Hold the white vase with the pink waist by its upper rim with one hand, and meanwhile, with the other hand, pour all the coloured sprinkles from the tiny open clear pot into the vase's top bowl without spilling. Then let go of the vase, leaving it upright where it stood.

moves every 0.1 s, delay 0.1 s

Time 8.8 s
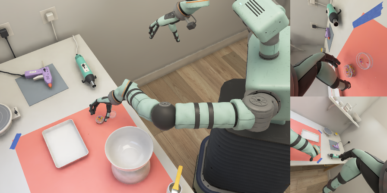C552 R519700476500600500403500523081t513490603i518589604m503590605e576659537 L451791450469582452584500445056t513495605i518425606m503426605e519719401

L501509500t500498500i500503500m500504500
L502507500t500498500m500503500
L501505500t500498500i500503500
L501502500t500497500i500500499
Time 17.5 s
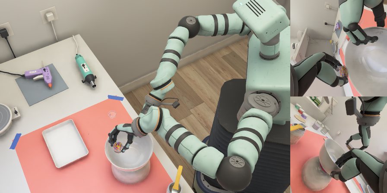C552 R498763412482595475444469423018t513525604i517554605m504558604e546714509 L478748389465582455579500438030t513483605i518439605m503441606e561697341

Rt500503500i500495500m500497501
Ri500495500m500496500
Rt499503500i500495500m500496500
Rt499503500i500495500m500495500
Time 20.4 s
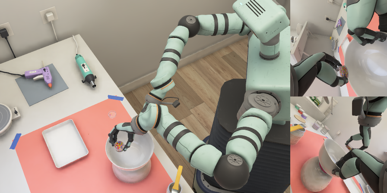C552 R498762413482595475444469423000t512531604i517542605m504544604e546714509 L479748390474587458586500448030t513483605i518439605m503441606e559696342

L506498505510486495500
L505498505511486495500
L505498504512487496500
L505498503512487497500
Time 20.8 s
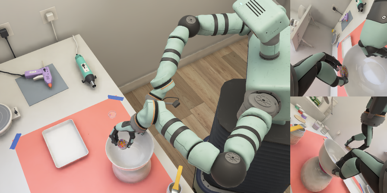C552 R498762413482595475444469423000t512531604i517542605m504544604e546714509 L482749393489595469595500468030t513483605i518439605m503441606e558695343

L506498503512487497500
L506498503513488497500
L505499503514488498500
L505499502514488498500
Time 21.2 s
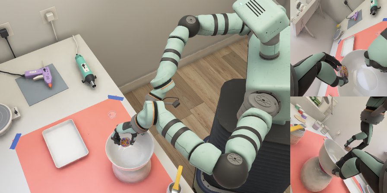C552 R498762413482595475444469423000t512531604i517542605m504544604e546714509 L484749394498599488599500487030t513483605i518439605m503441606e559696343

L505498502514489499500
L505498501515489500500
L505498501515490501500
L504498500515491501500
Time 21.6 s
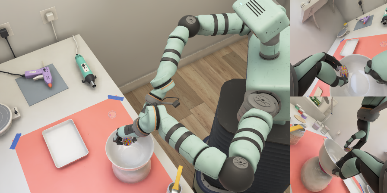C552 R498762413482595475444469423000t512531604i517542605m504544604e546714509 L485749395499599510600500505030t513483605i518439605m503441606e562696340

L504498499516491501500
L503498499517492502500
L502499498517493503500
L502499497517493504500
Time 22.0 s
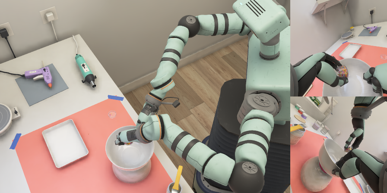C552 R498762413482595475444469423000t512531604i517542605m504544604e546714509 L486749396494594534598500518030t513483605i518439605m503441606e568697337

L503499497517494504500
L503500498517495504500
L503500497517496504500
L503500497517497505500e511506496
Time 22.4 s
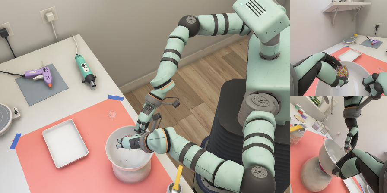C552 R498762413482595475444469423000t512531604i517542605m504544604e546714509 L486749395485581556596500526030t513483605i518439605m503441606e575698335

L503500497517497505500
L502499497518498505500
L502500496518499506500
L502500497517502506500
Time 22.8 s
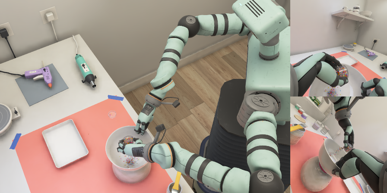C552 R498762413482595475444469423000t512531604i517542605m504544604e546714509 L487749394476562575595500530030t513483605i518439605m503441606e581700333

L502499497517504505500
L501499496517506504500
L500499496516508504500
L500500497515510502500
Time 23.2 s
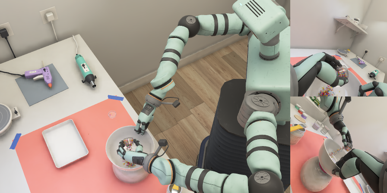C552 R498762413482595475444469423000t512531604i517542605m504544604e546714509 L487749392479539590597500523030t513483605i518439605m503441606e581701333

L499499497515511501500
L499499498515511500500
Rm500500501 L498498498515511500500
L497498498514512500500
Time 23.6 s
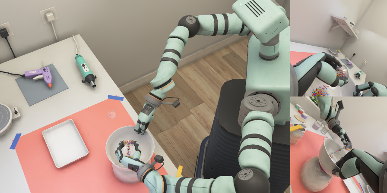C552 R498762413482595475444469423000t512531604i517542605m504544604e546714509 L486749391494517598600498506030t513483605i518439605m503441606e572702335

L497498498514512499500
L498497498515511497500
Rm500499499 L498495499515511497500
L497494500515511497500
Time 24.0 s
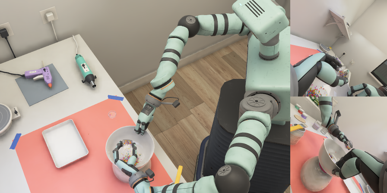C552 R498762413482595475444469423000t512531604i517542605m504544605e546714509 L485748390512495599599496488030t513483605i518439605m503441606e561705338

L497492500515510496500
L498489499515508494500e481510511
L499487499516506494500e484508510
L499484499517504493500
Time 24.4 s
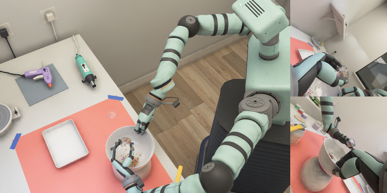C552 R498762413482595475444469423000t512531604i517542605m504544604e546714509 L484744389525471593596493472030t513483605i518439605m503441606e552709343

L499483499517503493500
L499480500517503493500
L500478500517503493500
L501477501517502493500
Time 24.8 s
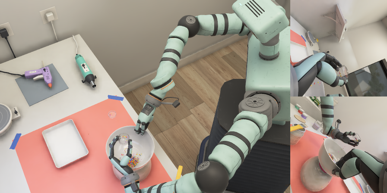C552 R498762413482595475444469423000t512531604i517542605m504544604e546714509 L483736388525446580593491465030t513483605i518439605m503441606e550711344

L501476501517501493500
L501477501516501494500
L501480501515501494500
L501484501512500495500
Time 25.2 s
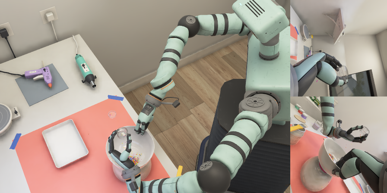C552 R498762413482595475444469423000t512531604i517542605m504544604e546714509 L482726387520425563592491461030t513483605i518439605m503441606e551710344

L501487501509499496500
L502492501
L502496501501500500500
hold
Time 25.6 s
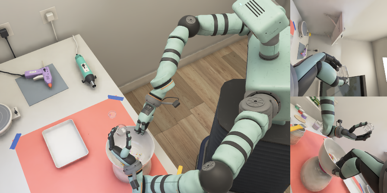C552 R498762413482595475444469423000t512531604i517542605m504544604e546714509 L482722387515418555592491461030t513483605i518439605m503441606e552709343

hold
hold
hold
hold
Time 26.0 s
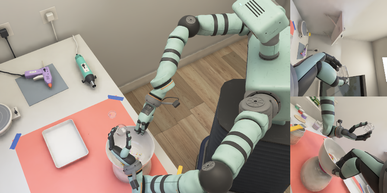C552 R498762413482595475444469423000t512531604i517542605m504544604e546714509 L482722387516418555592491461030t513483605i518439605m503441606e552709343

hold
Rt501506498i500496498 L501502500496500502500
Rt500501500i500499500m500499500 L501507500491500504500
Rt500499500i500501500m500501500 L501509500488500505500
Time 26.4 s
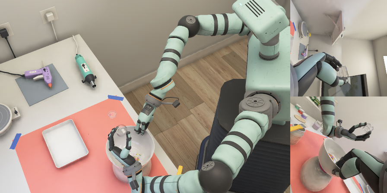C552 R498762413482595475444469423000t512531604i517542605m504544604e546714509 L482723387517421558592491461030t513483605i518439605m503441606e552709343

Rt500498500i500501500m500502500 L502510501486500506500
Rt500498500i500502500m500503500 L503511501484499507500
Rt500498499i500503500m500504500 L503511501483498507500
Rt501493499i500512500m500508500 L503510501483497507500e500497502
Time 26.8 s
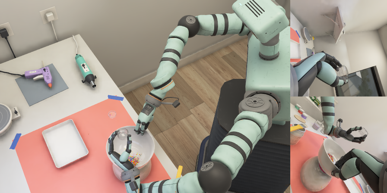C552 R498762413482595475444469423005t512527605i517543605m504546605e546714509 L483730387523437574593492464030t513483605i518439605m503441606e551710343

R502497501t501498499i500507500m500503500 L503509501483497507500
R504493503t501494500i500510500m500507501 L503508502483497507500
R505488505t500498501i500505500m500504501e500498507 L503508502483496507500
R507481510500501500500t500494501i500508500m500508501 L504506502484495506500
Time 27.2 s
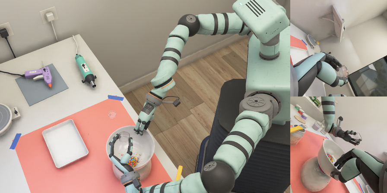C552 R499761413482595475444469423018t513523604i517553605m504553605e546713510 L483735388525461589595493470030t513483605i518439605m503441606e553708343

R509475516500503499500t500499500i500503500m500503500 L505505503484494506500
R512472522501504499500t500494500i500507500m500507500 L506503503485492505500
R514470528502506499500t500499500i500501500m500502500 L506503502485490504500
R515472532502507498500t500494500i500506500m500507500 L506502502486489504500
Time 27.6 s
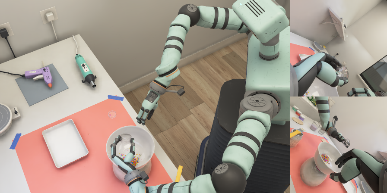C552 R502750421481595477440470426029t513518604i517560605m504559605e546706517 L485739389516485597598495483030t513483605i518439605m503441606e559704340

R516474534502507497500t500499500i500502500m500502500 L506502503486488503500
R516477535503508497500t500494500i500507500m500507500 L505502504486488502500
R515479537503509497500t500499500i500502500m500501500 L505501503486488502500
R515480538503509497500t500493500i500506500m500506500 L505501503486488501500
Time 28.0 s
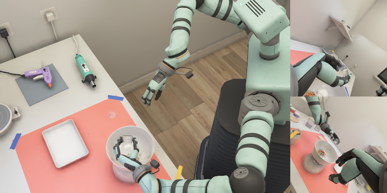C552 R509740436482597482431474432038t512514605i517565605m503565606e550695530 L486742391499507600600497502030t513483605i518439605m503441606e570702336

R516481538503509496500t500498500i500501500m500501500 L505501504486488500500
R516482538503509496500t500493500i500507500m500507500 L504500504486488500500
R515484537503509496500t500499500i500502500m500501500 L503500504486488499500
R513486533503509497500t500494500i500507500m500507500 L503500504487490498500
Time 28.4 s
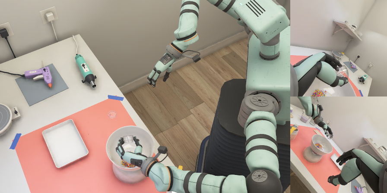C552 R515732453484598488421480442047t512510605i518569606m503569606e557686542 L487743392480527594598500521030t513483605i518439605m503441606e579700333

R511488529502508497500t500490500i500509500m500510500 L503499503488491497500e510511496
R510490524502506497500t501495500i500504500m500505500 L502499504487493496500
R509492520502505498500t501492500i500506500m500507500 L502499506485494495500
R506495514501503499500i500504500 L500499505484495495500
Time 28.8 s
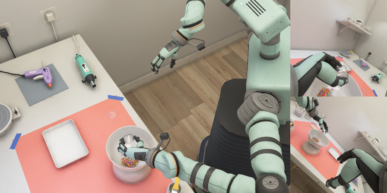C552 R519728464487599492415485450061t512502605i518576606m503577606e564680551 L487744393471546584595500533030t513483605i518439605m503441606e585705331

R503497507t500496500 L499497504483498494500
L499497505482500493500
L500496505482501494500
L500496504483502494500
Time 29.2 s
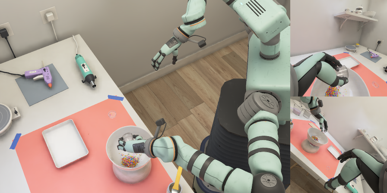C552 R520727467488599493414486452070t513498605i518580606m503581606e566679553 L486745394474569568594500535030t513483605i518439605m503441606e582704332

L500496504484504495500
L499497504484507495500
L498497505484509496500
L498497506485509497500
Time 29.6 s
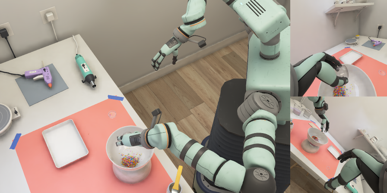C552 R520727467487599493414486452070t513498605i518580606m503581606e566679553 L486745395486585551596500528030t513483605i518439605m503441606e576700334

L497497508485509497500
L496497509485510497500
L495497511485510498500
L494497513485510499500
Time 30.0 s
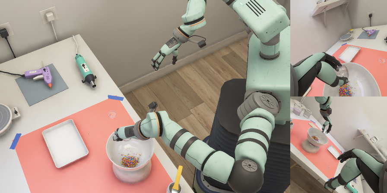C552 R520727467488599493414486452070t513498605i518580606m503581606e566679553 L484745398496595531599500513030t513483605i518439605m503441606e567696338

L494498515485510500500
L493498517485510500500
L491498519485510501500
L489498522485511501500
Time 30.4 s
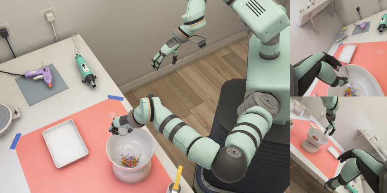C552 R520727467487599493414486452070t513498605i518580606m503581606e566679553 L481745404500600508600500497030t513483605i518439605m503441606e557692345

L487498524486511502500e473487529
L486499527486511503500
L484499530486511503500
L482499534486511504500
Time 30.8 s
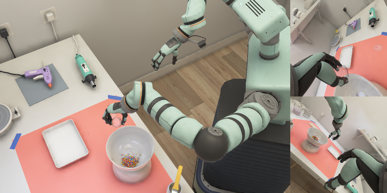C552 R520727467487599493414486452070t513498605i518580606m503581606e566679553 L474745414497599486598500480030t513483605i518439605m503441606e546686356

L480500538487511504500
L478501540487512505500
L477504541487512506500
L477510541488512506500
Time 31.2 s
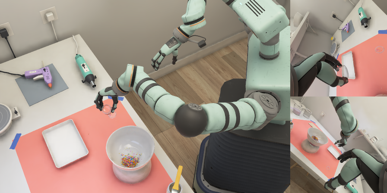C552 R520727467487599493414486452070t513498605i518580606m503581606e566679553 L463746430487594467593500463030t513483605i518439605m503441606e534685374

L478517539488511507500
L481526535489510507500
L485536529491509507500e485524538
L490544519494506506500
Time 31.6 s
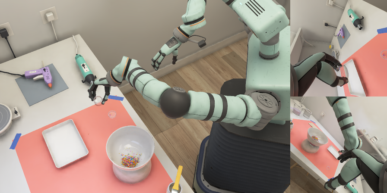C552 R520727467487599493414486452070t513498605i518580606m503581606e566679553 L453756446474585454586499449030t513483605i518439605m503441606e525691394

L495548510496503504500
L498550503498501502500
L500549500499501502500
L502543499499501502500e495529513
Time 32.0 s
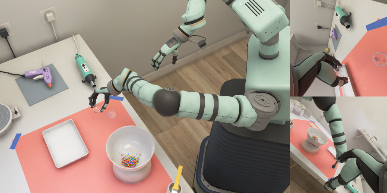C552 R520727467487599493414486452070t513498605i518580606m503581606e566679553 L450778450468580450584500446030t513483605i518439605m503441606e520703404

L502535499499500501500
L501526500
L502519500
L502513500500500501500
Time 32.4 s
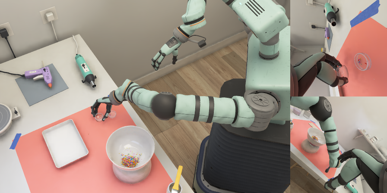C552 R520727467487599493414486452070t513498605i518580606m503581606e566679553 L450792450467579449584500445030t513483605i518439605m503441606e519714408

L501508499
L501504499
hold
hold
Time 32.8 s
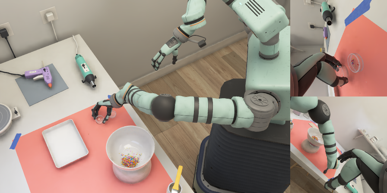C552 R520727467487599493414486452070t513498605i518580606m503581606e566679553 L450796450466579449584501445030t513483605i518439605m503441605e519717409

hold
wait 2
R500499499
hold
hold
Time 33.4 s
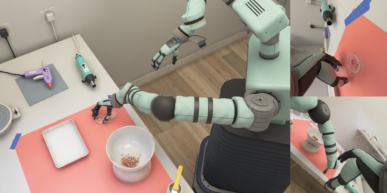C552 R520727467488599493414486452070t513498605i518580606m503581606e566679553 L451796450466579449584501445030t513483605i518439605m503441605e519717409

hold
Lt500493499i499505499m500502499
Lt500501500i500501500m500501500
Li500499500m500499500
Lt500501500i500498500m500498500
Lt500501500i500497500m500497500
